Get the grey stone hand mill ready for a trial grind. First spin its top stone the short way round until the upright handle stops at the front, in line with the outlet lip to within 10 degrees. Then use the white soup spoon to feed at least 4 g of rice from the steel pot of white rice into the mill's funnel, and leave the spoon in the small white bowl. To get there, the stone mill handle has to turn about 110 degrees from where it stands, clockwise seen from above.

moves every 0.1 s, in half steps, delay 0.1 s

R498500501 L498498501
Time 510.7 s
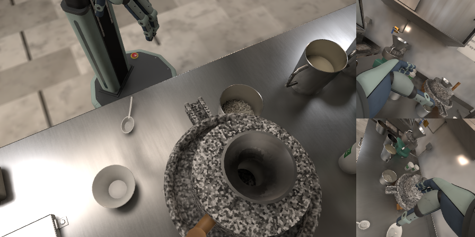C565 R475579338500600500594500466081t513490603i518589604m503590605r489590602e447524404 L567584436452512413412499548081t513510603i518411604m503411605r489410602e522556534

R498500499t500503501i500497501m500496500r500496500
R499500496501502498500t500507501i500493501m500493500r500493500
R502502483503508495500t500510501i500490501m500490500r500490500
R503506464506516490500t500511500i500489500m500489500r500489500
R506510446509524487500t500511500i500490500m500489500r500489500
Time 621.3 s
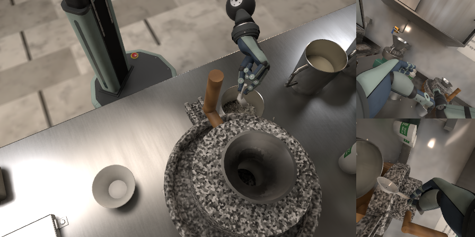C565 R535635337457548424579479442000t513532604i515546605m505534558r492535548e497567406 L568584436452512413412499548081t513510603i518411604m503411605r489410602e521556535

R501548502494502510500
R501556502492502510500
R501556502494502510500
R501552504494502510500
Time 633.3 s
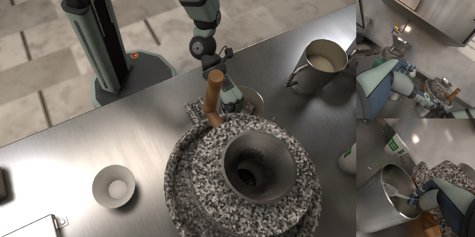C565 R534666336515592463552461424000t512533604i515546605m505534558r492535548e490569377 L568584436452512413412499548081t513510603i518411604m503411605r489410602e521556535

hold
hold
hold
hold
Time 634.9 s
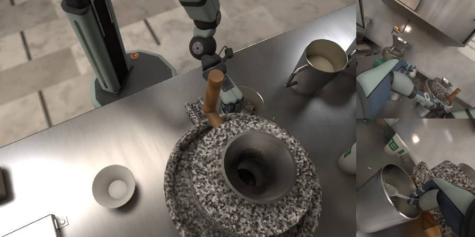C565 R534666336515592463552461424000t512533604i515546605m505534558r492535548e490569377 L568584436452512413412499548081t513510603i518411604m503411605r489410602e521556535

hold
hold
hold
hold
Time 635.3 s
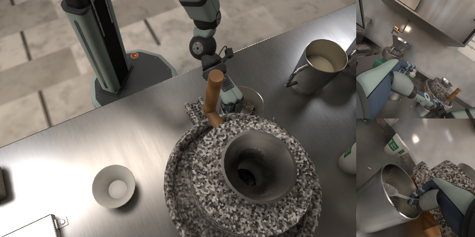C565 R534666336515592463552461424000t512533604i515546605m505534558r492535548e490569377 L568584436452512413412499548081t513510603i518411604m503411605r489410602e521556535

hold
hold
hold
hold
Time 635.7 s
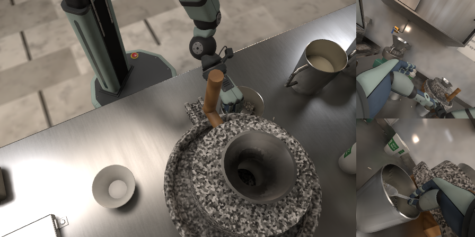C565 R534666336515592463552461424000t512533604i515546605m505534558r492535548e490569377 L568584436452512413412499548081t513510603i518411604m503411605r489410602e521556535

hold
hold
hold
hold
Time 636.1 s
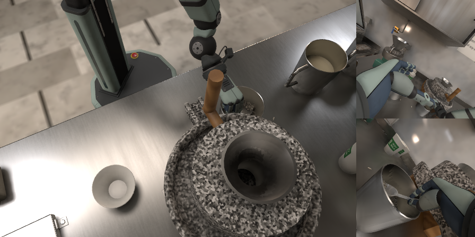C565 R534666336515592463552461424000t512533604i515546605m505534558r492535548e490569377 L568584436452512413412499548081t513510603i518411604m503411605r489410602e521556535

hold
hold
hold
hold
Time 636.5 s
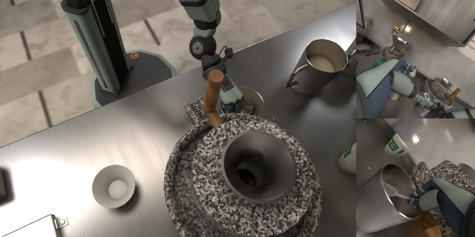C565 R534666336515592463552461424000t512533604i515546605m505534558r492535548e490569377 L568584436452512413412499548081t513510603i518411604m503411605r489410602e521556535

hold
hold
hold
hold
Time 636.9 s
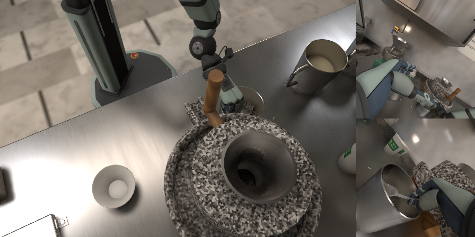C565 R534666336515592463552461424000t512533604i515546605m505534558r492535548e490569377 L568584436452512413412499548081t513510603i518411604m503411605r489410602e521556535

hold
hold
hold
hold
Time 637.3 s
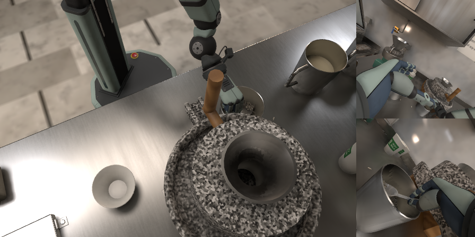C565 R534666336515592463552461424000t512533604i515546605m505534558r492535548e490569377 L568584436452512413412499548081t513510603i518411604m503411605r489410602e521556535

hold
hold
R496498501501502498500
R494498502503506495500
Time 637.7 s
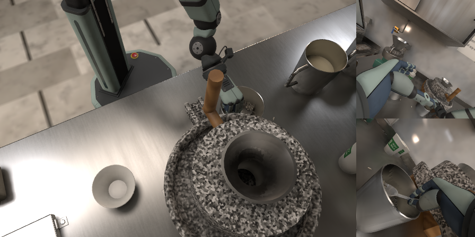C565 R534666336515592463552461424000t512533604i515546605m505534558r492535548e490569377 L568584436452512413412499548081t513510603i518411604m503411605r489410602e521556535

R492498502508512492500
R493498504511516489500
R490494503510518483500
R490494501509516481500
